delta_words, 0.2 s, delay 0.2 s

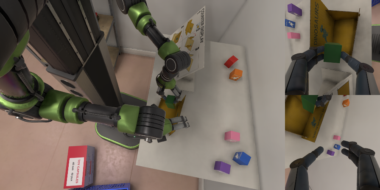R 151 590 121, 74 64 20, 62 -77 17, 45, tips 0 -32 145, 12 30 147, -12 30 147. L 154 703 281, 32 88 -37, -84 44 32, 37, tips 0 27 145, 12 -27 146, -12 -27 146. Base. Camera 844, 2 92 39, 100 -2 0

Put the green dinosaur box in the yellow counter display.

R right 0 open 1t500500500i500500500m500500500 L right 2 down 36 tipright 1 close 15t500492498i500508498m500508498 B500500500
